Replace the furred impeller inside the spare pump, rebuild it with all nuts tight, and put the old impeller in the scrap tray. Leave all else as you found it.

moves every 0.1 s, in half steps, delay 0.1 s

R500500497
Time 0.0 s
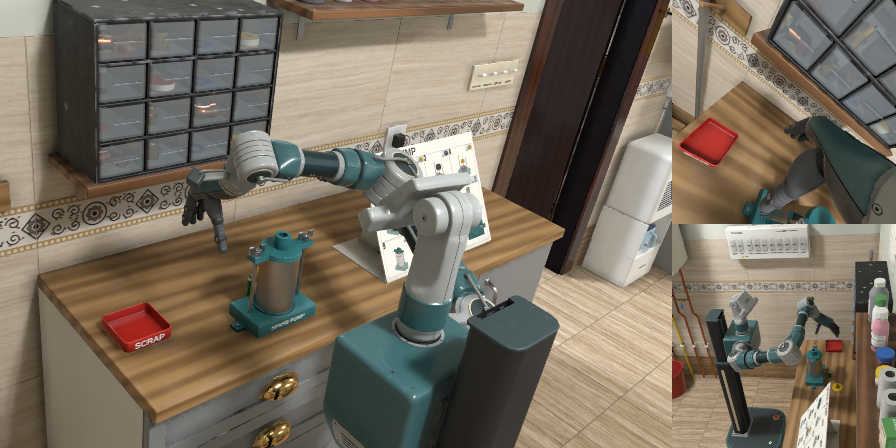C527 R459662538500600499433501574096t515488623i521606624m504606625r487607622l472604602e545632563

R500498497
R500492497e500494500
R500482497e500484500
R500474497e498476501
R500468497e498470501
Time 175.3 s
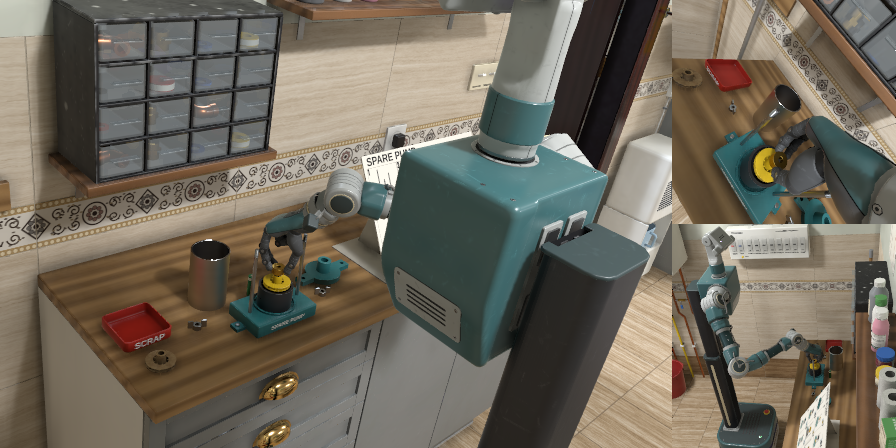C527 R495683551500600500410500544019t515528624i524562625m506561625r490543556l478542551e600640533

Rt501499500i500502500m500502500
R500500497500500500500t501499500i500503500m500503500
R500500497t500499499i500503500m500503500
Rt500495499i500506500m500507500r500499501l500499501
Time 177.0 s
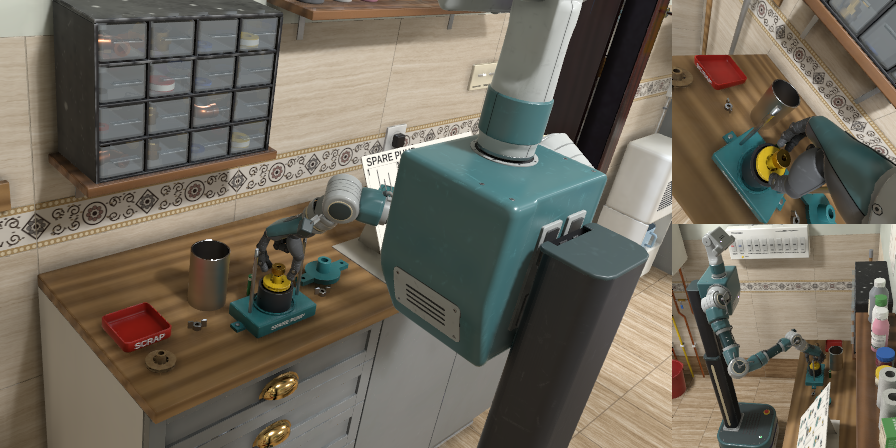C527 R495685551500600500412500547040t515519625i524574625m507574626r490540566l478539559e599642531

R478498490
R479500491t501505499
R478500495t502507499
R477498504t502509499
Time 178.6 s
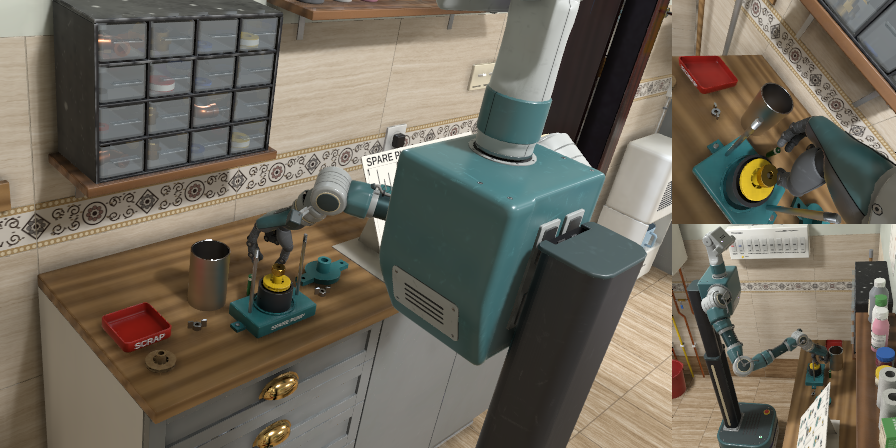C527 R491685557500600500412500547033t508526623i524574625m507574626r490540566l479539559e595642533

R502502472t507491501
R492500475t507496501
R489500483t505500500
R484500490t502505500
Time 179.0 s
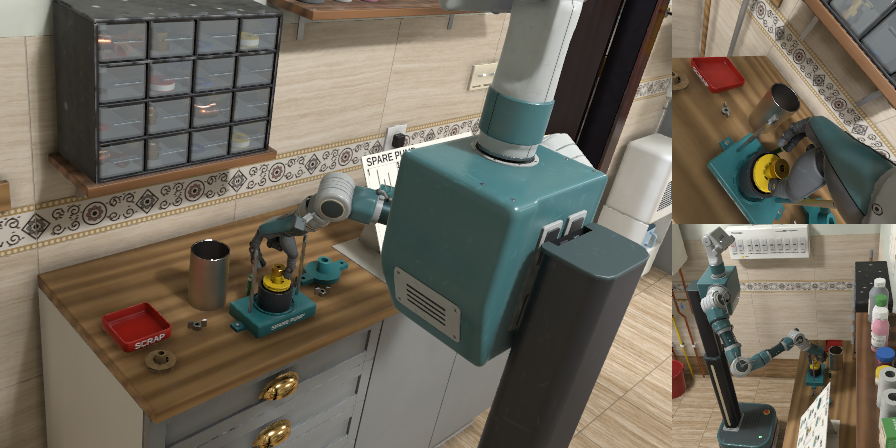C527 R492685552500600500412500547048t514512625i524574625m507574626r490540566l479539559e596643531

R481500495t500507500
R478498502t499507500
R479498510t499509499
R483498517t498511499
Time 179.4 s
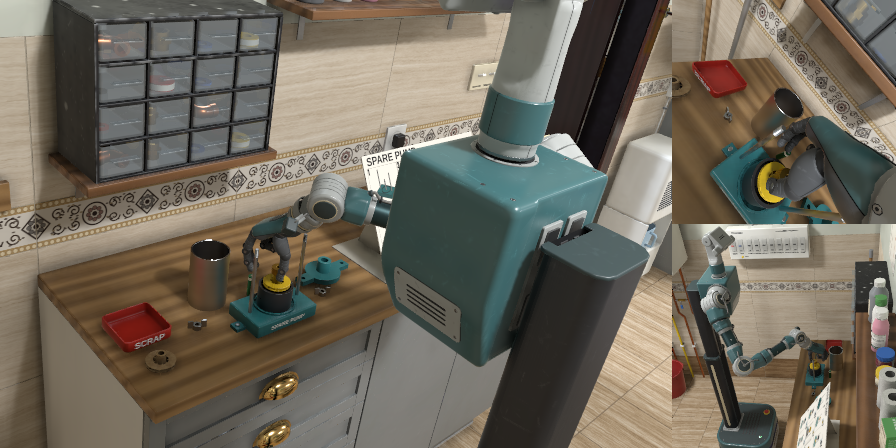C527 R488685551500600500412500547048t516512625i524574625m507574626r490540566l479539559e592644531

R490498522t497512499
R501498526t495511499
R508498522t494506499
R517500517t493503499
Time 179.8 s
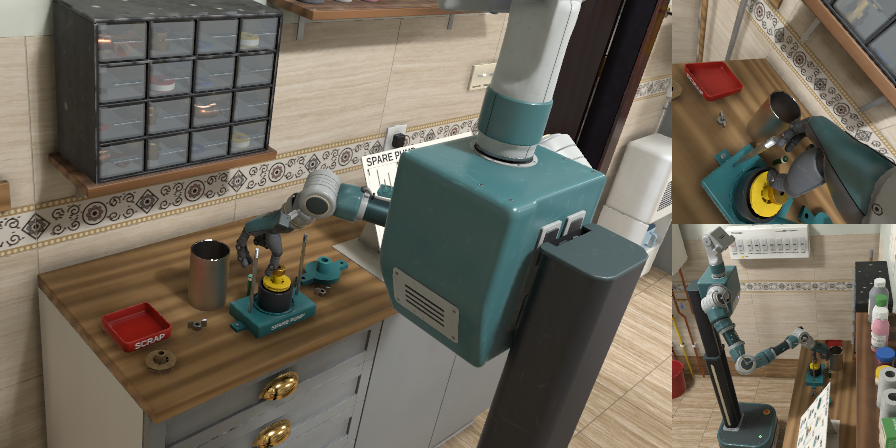C527 R485685554500600500412500547037t520523624i524574625m507574626r490540566l479539559e589643532

R523502512t492498500
R527502501t494494500
R528502492t495489501
R524502482t498486502
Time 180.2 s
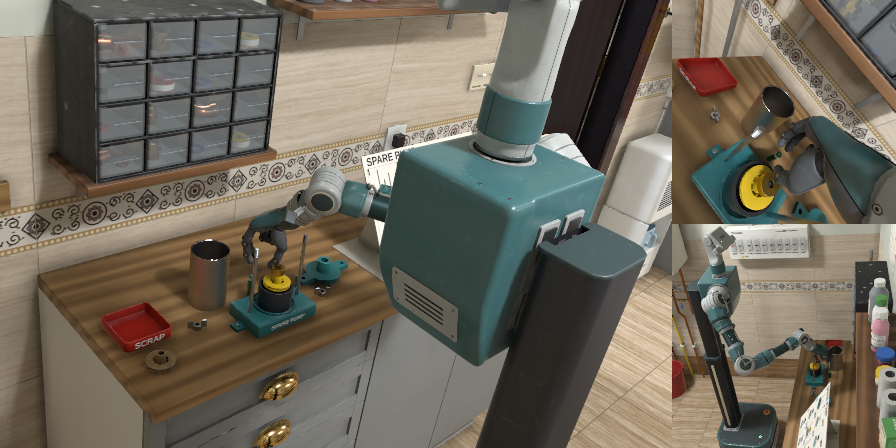C527 R488685557500600500412500547028t512531622i524574625m507574626r490540566l479539559e592642532

R519504476t502485502
R510502471t505487502
R502502472t507491501
R492500475t508495501
